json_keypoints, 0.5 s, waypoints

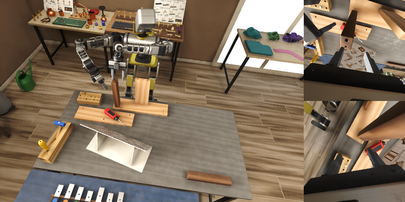R 483 -219 967, -1 33 -94, 71 67 23, 72. L 513 -93 1099, 37 1 -93, 0 100 1, 58. Base. Camera 1331 177 1921, -63 -2 -78, -12 99 8
{"right": {"points": [484.3, -259.4, 1079.9, 449.9, -249.8, 956.5, 515.2, -188.6, 977.2]}, "left": {"points": [468.4, -93.3, 1210.0, 513.2, -53.6, 1099.0, 513.4, -131.5, 1098.5]}, "base": [0.0, 0.0, 0.000]}

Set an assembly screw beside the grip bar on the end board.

{"right": {"points": [472.7, -268.6, 1044.3, 449.1, -287.5, 919.4, 488.4, -205.7, 933.3]}, "left": {"points": [468.6, -121.2, 1203.4, 514.1, -81.8, 1092.5, 514.1, -159.6, 1092.2]}}
